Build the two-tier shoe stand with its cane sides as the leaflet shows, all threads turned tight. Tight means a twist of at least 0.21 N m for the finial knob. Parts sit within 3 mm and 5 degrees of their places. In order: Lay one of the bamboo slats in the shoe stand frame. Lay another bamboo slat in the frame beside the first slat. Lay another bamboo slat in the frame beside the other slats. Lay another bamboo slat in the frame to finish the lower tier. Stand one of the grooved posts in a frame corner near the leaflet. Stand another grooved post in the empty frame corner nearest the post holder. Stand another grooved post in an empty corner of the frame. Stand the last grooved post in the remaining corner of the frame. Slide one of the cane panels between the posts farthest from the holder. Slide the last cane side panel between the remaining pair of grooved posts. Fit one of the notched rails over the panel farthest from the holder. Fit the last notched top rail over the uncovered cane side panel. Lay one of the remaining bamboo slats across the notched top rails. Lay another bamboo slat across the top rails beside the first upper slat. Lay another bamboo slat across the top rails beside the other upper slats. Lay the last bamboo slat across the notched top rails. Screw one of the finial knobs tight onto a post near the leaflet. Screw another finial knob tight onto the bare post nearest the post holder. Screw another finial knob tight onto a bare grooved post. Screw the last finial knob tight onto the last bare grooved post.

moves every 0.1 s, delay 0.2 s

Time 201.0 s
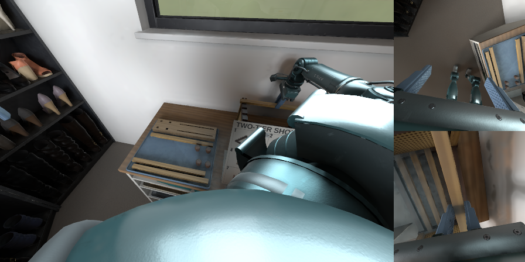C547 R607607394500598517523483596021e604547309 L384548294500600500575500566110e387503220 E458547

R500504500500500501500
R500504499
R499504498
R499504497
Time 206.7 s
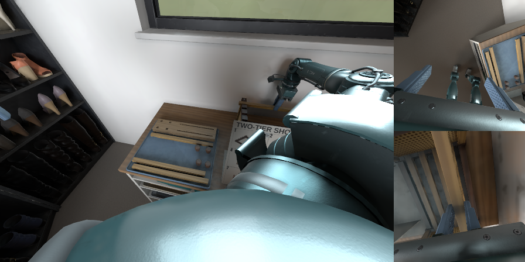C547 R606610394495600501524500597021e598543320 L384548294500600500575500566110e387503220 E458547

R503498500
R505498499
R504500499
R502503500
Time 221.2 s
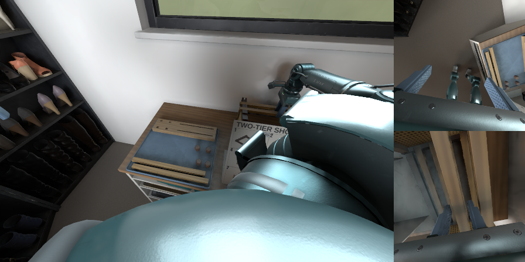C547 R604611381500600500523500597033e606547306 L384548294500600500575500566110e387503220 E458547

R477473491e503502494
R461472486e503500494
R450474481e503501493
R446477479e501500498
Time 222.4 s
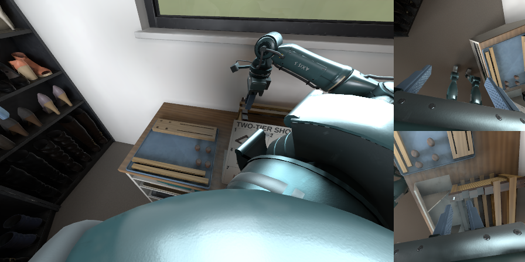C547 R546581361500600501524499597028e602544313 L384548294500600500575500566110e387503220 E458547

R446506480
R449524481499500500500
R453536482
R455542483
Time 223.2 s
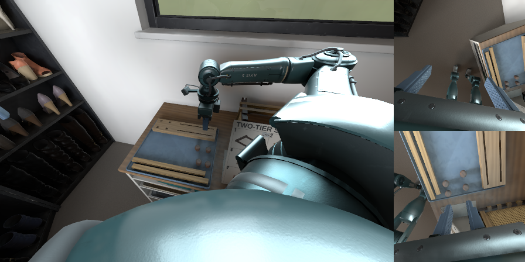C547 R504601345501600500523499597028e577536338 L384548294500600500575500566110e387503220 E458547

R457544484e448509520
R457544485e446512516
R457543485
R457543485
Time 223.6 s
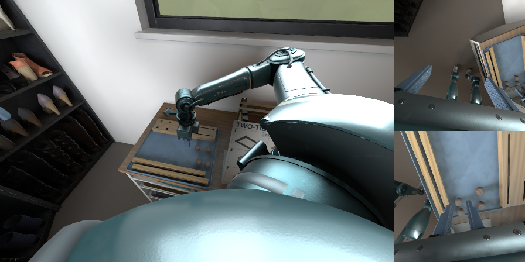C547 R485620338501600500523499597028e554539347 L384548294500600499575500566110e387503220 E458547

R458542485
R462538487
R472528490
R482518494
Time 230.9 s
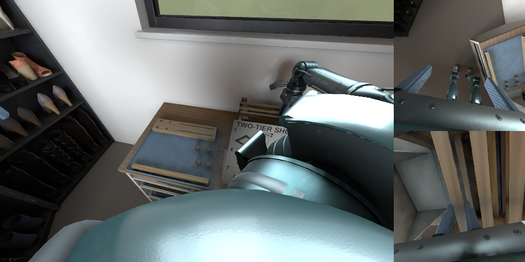C547 R601607368496598483523518596021e608548303 L384548294500600500575500566110e387503220 E458547

R500500502
R501500503
hold
R500501501501500500500
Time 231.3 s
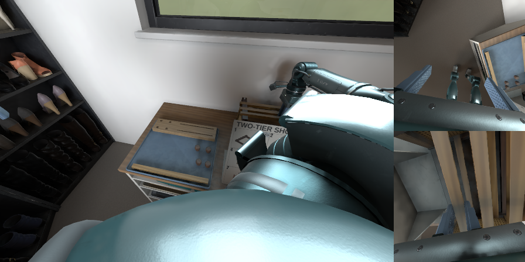C547 R601608369496598483523517596021e607547304 L384548294500600500575500566110e387503220 E458547

R500501501503500499500
R500502500506499499500
R500503500509500498500
R499503500510500498500
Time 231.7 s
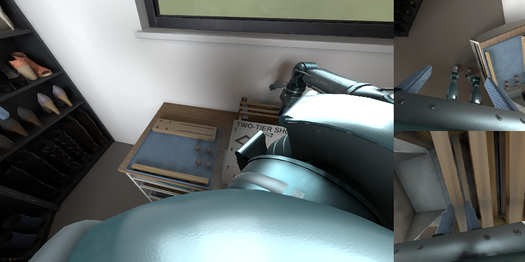C547 R601608369497599486523514596021e608548302 L384548294500600500575500566110e387503220 E458547

R500503499509500498500
R500503499506500499500
R500503499
R499503500
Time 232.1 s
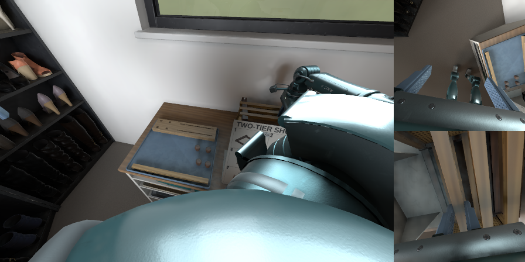C547 R601609369500600500523500597021e611550295 L384548294500600500575500566110e387503220 E458547

hold
R500503500
hold
hold
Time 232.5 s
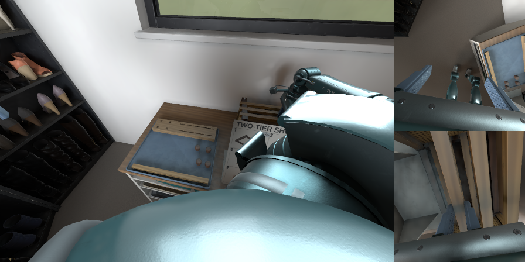C547 R601610369500600500523499597021e611550295 L384548294500600500575500566110e387503220 E458547

R500503500499499501513
Re499504501
R500503500500500500500
hold
R499498499
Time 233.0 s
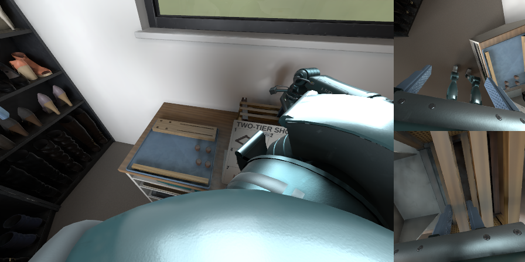C547 R601611369500600500523500597034e610551295 L384548294500600499575500566110e387503219 E458547

R498488499
R495477498
R482468493
R468463488500500500497e501499497
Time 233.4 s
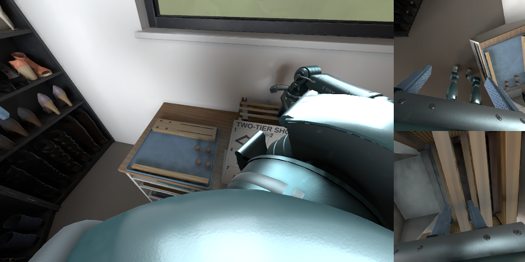C547 R600606368500600500523500597034e611550294 L384548294500600500575500566110e387503220 E458547

R457465484e500501500
R450469481e500493503
R447472480e500481507
R446473480e498479512
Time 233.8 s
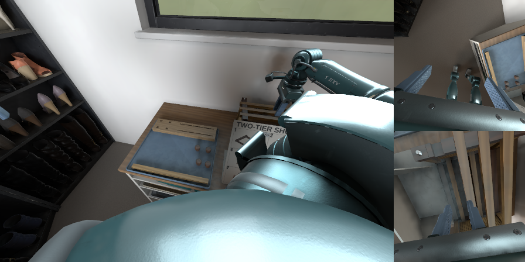C547 R580589361500600501523499597031e611548294 L384548294500600499575500566110e387503220 E458547

R445474480e495481518
R445475480499499501500e492487523
R444480478e488494528
R443485478e484497533
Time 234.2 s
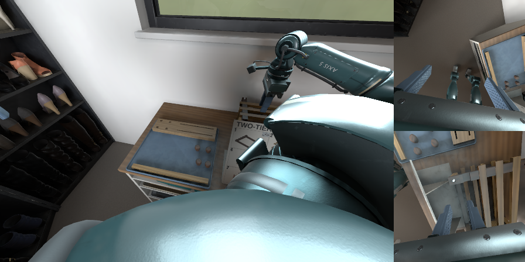C547 R556577353500600501522499597031e609540300 L384547294500600499575500566110e387503220 E458547

R441493479
R441500478
R442511479
R445522480
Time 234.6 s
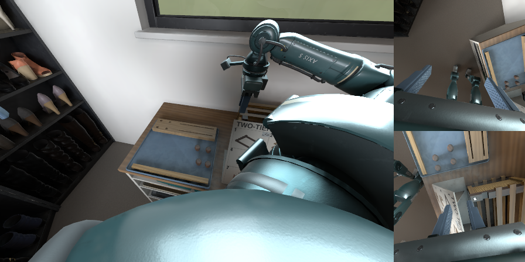C547 R534575345500600501522499597031e601538316 L384547294500600500575500566110e387503220 E458547

R450533481
R454540483
R456543484
R457544484e457507529
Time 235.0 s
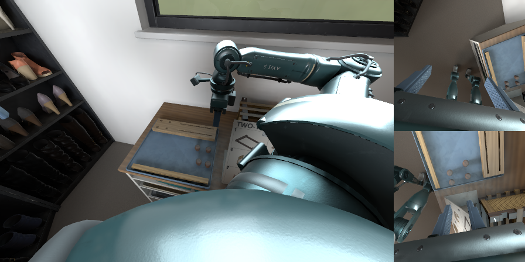C547 R512588337500600500522500597031e587538331 L384547294500600500575500566110e387503220 E458547

R457545484
R457544485
R457544485
R456545485
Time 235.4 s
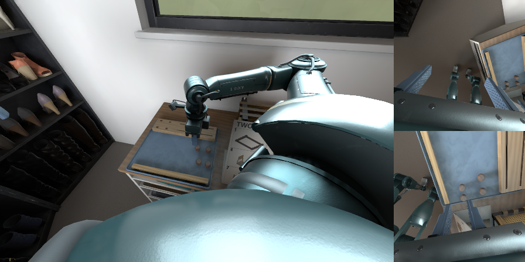C547 R493607330500600500522500597031e567543343 L384548294500600500575500566110e387503220 E458547

R457545484
R458545485
R462545487
R468544489
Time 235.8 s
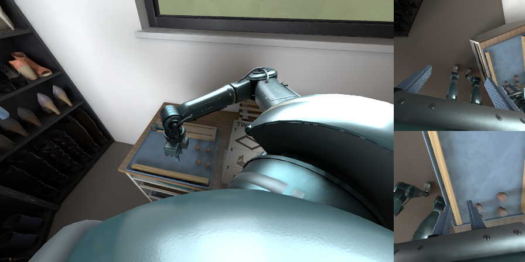C547 R475626324500600500522500597031e544554347 L384548294500600500575500566110e387503220 E458547

R480536493e474518494
R490525497e485510496
R496513500
R499505501500499500500
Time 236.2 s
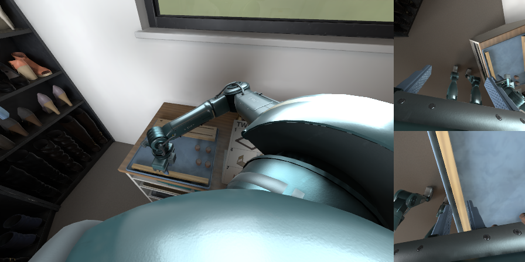C547 R465641320500600500522500597031e532562345 L384548294500600500575500566110e387503220 E458547

hold
hold
R500507500
R500514500
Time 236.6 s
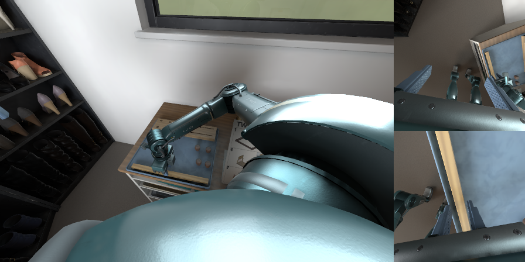C547 R465642320500600500522500598031e531563345 L384547294500600500575500566110e387503220 E458547

R501516500
R501513500
R500508500
hold
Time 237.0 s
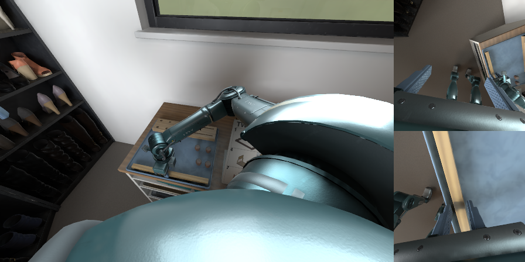C547 R465648320500600500522500598031e531566344 L384547294500600500575500566110e387503220 E458547

R500500500
R500500500500501500469
hold
R500500500500500500500
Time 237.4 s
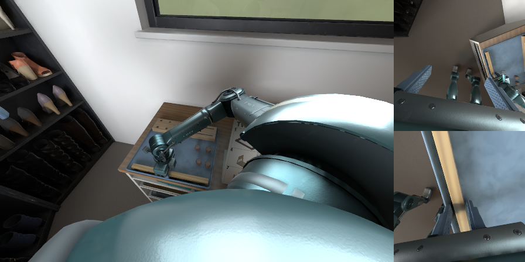C547 R465649320500600500522500598026e531566344 L384547294500600500575500566110e387503220 E458547

hold
hold
hold
R501488500
R502474501
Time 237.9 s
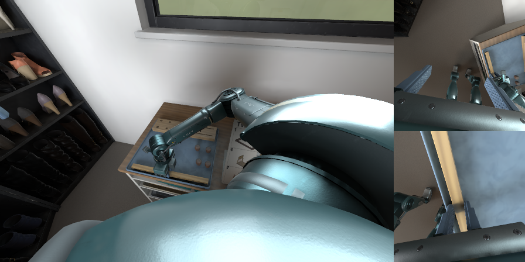C547 R465649320500600500522500598021e531566344 L384547294500600500575500566110e387503220 E458547

R507459504
R514448506
R519442509
R523442510
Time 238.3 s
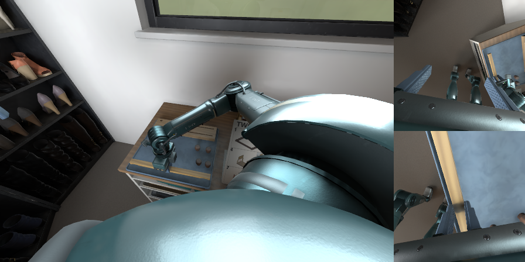C547 R468633322500600500522500598021e537558346 L384547294500600500575500566110e388503220 E458547

R526443511e531468502
R528444513
R531446515500500499500
R535449516
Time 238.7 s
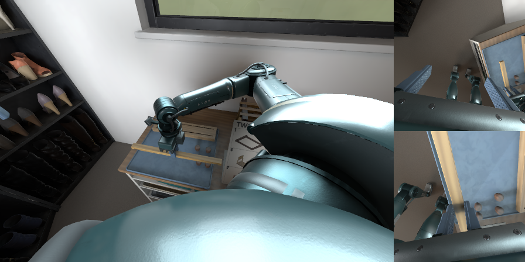C547 R479608326499600500522500598021e551546347 L384548294500600500575500566110e387503220 E458547

R536450516
R538451517
R540454518
R543458520500501499500
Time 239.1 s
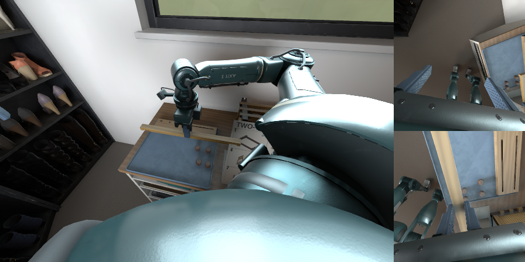C547 R495586333500600500522500598021e569538342 L384548294500600500575500566110e387503220 E458547

R548471523
R554484525
R558493526
R558499526
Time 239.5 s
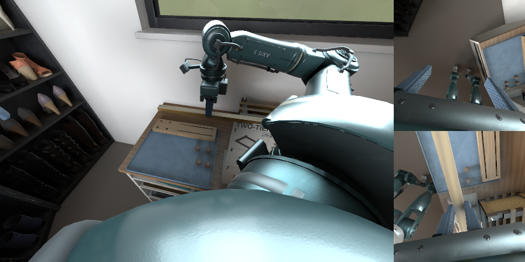C547 R516573343500600500523500597021e588536331 L384548294500600500575500566110e387503220 E458547

R557508526e533508463
R555517526500501500500e527509465 Le500503500
R552526525e521506467
R549531524e516503472
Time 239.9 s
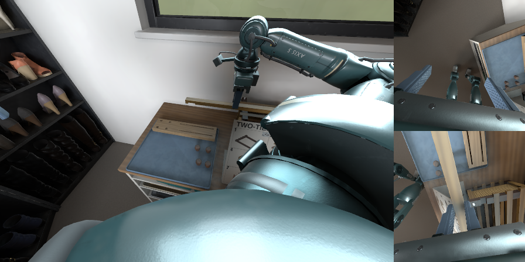C547 R541575353500600500523500597021e602539314 L384547294500600500575500566110e387503220 E458547

R547534521
R542532519
R532524515
R521515510
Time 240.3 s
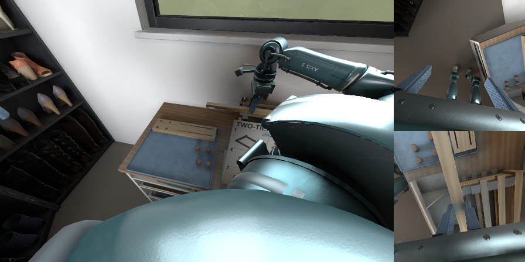C547 R561589362500600500523500597021e608540304 L384548294500600500575500566110e387503220 E458547

R510507505
hold
hold
hold
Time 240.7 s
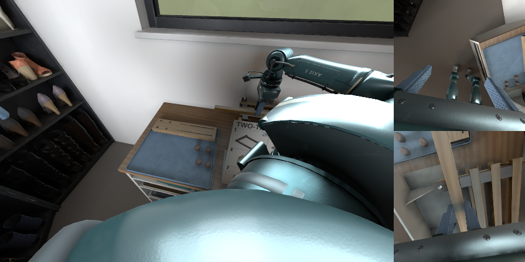C547 R567594365500600500523500597021e608539302 L384548294500600500575500566110e387503220 E458547

R511502497
R525504494499500500500e506503484
R542507490e510504473
R553510487498500501500e511502467
R556511486498500501500e508502471
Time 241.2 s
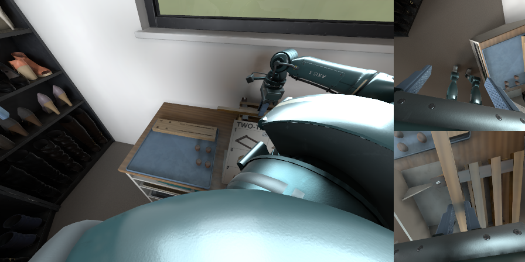C547 R577596362500600499523501597021e611540296 L384548294500600500575500566110e387503220 E458547

R550512487497500500500
R532514492496500500500
R515514497494500501500
R504511500492500501500
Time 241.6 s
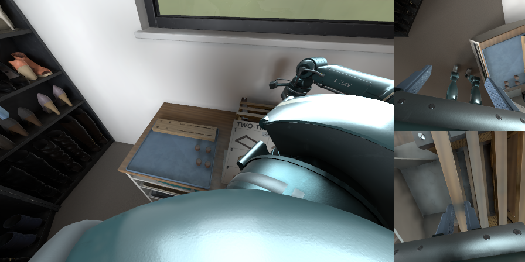C547 R596600357499600495523505597021e613540287 L384548294500600500575500566110e387503220 E458547

R501507500491500501500
R499505500494500501500
R500505500
hold
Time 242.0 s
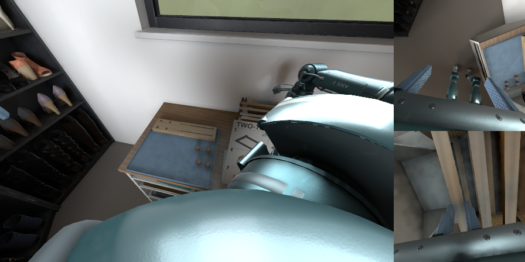C547 R598604357497599484523516596021e612540292 L384548294500600500575500566110e387503220 E458547

R500501500
R500500501
R500500502
R500500503
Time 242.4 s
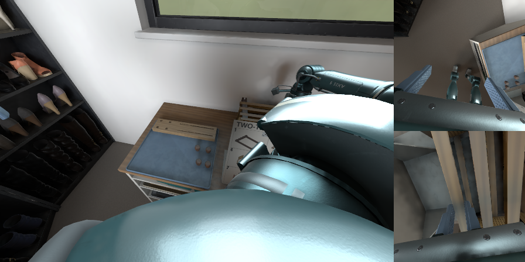C547 R598606357497599484523517596021e612540293 L384548294500600500575500566110e387503220 E458547

hold
R500500501
R500501501502499500500
R500502500506499499500
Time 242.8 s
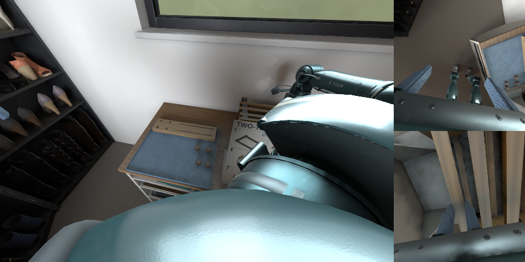C547 R599606358497599483523517596021e612540294 L384548294500600500575500566110e387503220 E458547

R499503499510500498500
R500503498511500498500e505505478
R500502498509500499500
R500502499505500499500
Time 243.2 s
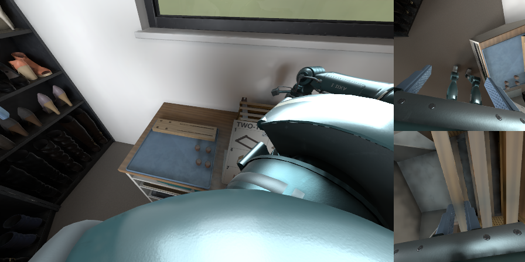C547 R598607357499600494523506597021e613541287 L384548294500600500575500566110e387503220 E458547

R500503500
R500503500
R500503500
hold
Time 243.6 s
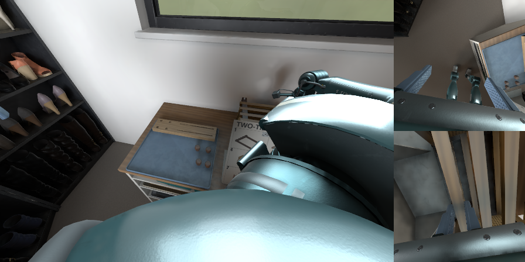C547 R598608357500600500523500597021e614541285 L384548294500600500575500566110e387503220 E458547

R500500500
hold
hold
R500500500500500500515
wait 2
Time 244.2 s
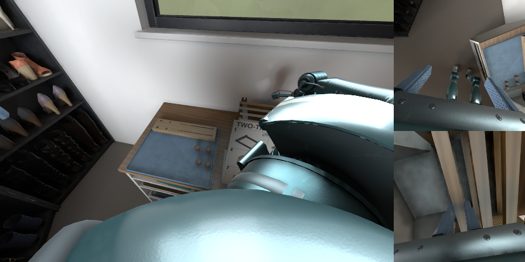C547 R598609357500600500523500597021e614541285 L384548294500600500575500566110e387503220 E458547

hold
hold
hold
R500498500 L500498500
R500491500e500492500 L500491500e501490500
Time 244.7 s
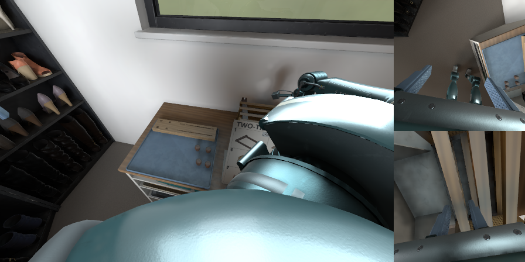C547 R598609357500600500523500597036e614541285 L384548294500600500575500566110e387503220 E458547

R500483500e500484499 L500482500e501481500
R500477500e500479499 L500476500e501477500
R500475499e500478499 L500475500e501478501
R500478500e500479499 L500478500e500480500
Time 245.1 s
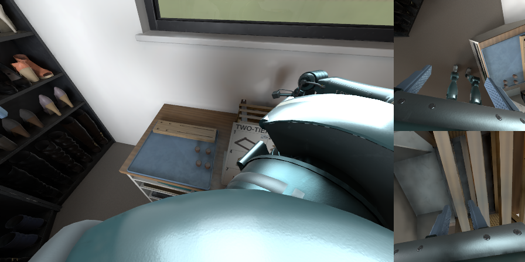C547 R598607357500600500523500597036e614542285 L384546294500600500575500566110e388503220 E458547

R500482500e500480500 L500482500e499481500
R500488500e500482501 L500489500e498483499
hold
L500500500
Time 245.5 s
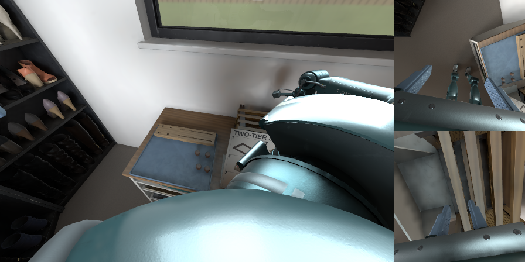C547 R598608357500600500523500597036e614541284 L384547294500600500575500566110e387503220 E458547

hold
hold
hold
B501501500
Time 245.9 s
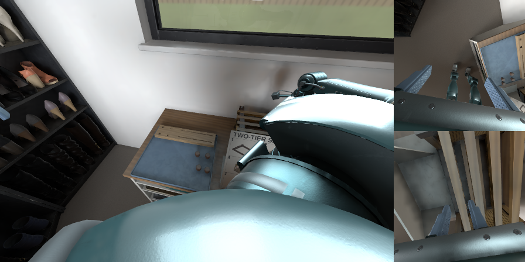C547 R598609357500600500523500597036e614541285 L384548294500600500575500566110e387503220 E458547

B507505500
B516511500
R498499501 B526518500
B534524500
B541529499
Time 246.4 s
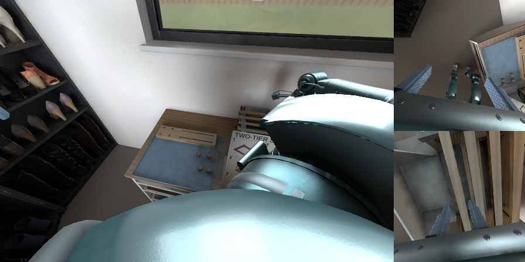C547 R598609357500600500523500597036e611542285 L384547294500600500575501566110e385503220 E458547

B545532499
B548533499
B548534500
B546533500
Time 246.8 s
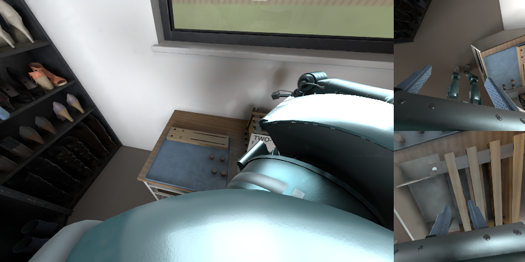C547 R598609357500600500523500597036e611541285 L384548294500600500575500566110e384503220 E458547

B542530500
B537526499
B530521499
B521515500
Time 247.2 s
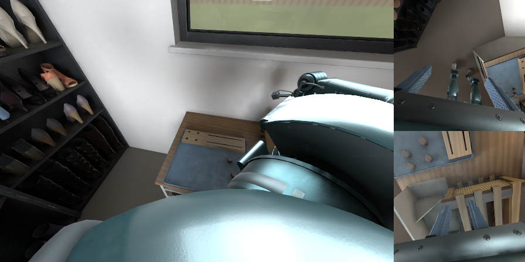C547 R599609357501600500523500597036e614541285 L384548294500600500575500566110e388503220 E458547

B511508500
hold
hold
hold
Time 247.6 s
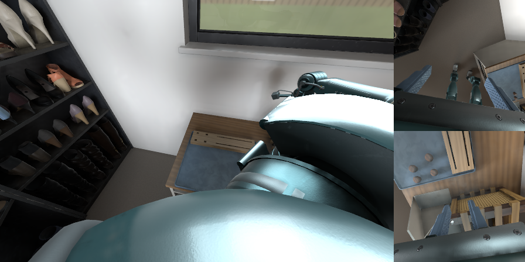C547 R599609357501600500523500597036e614541285 L384548294500600500575500566110e388503220 E458547

hold
hold
hold
hold
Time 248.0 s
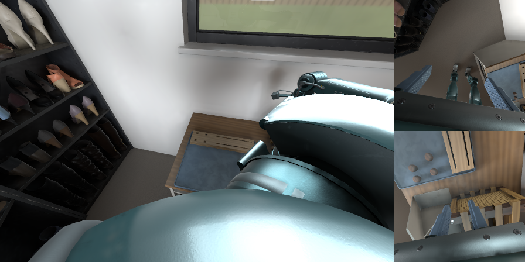C547 R598609357500600500523500597036e614541285 L384548294500600500575500566110e387503220 E458547

R492497494500500500506
R482493486
R471491477e502498486
R464494471e502499485
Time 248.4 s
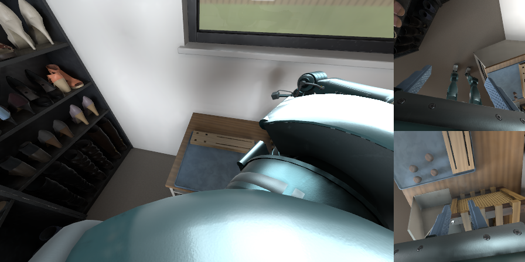C547 R596608355500600500523500597042e614541283 L384548294500600499575500566110e387503219 E458547

R463510471e501501489
R467528475500499500500e500503497
R478544484e499504506
R488554491e498507513
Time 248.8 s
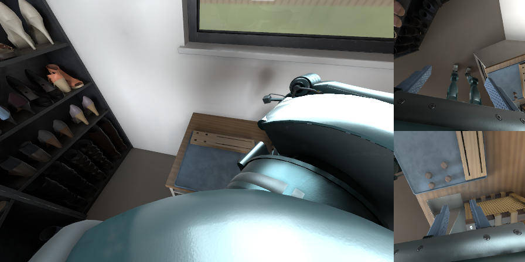C547 R581609344501600500523499597042e615541278 L384548294500600500575500566110e387503220 E458547

R494558495e497508519
R495558496e495509524
R495555496
R496548497e491500534
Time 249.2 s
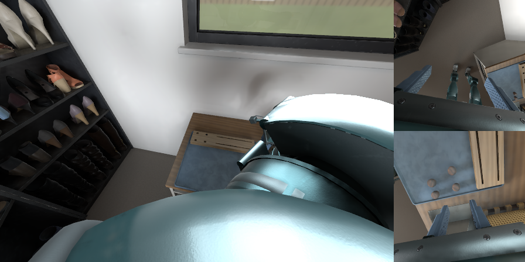C547 R576633340501600500522500597042e613544287 L384548294500600500575500566110e387503220 E458547

R498536497e490493534
R499522498e491493526
R499510499e495497513
Re499499503
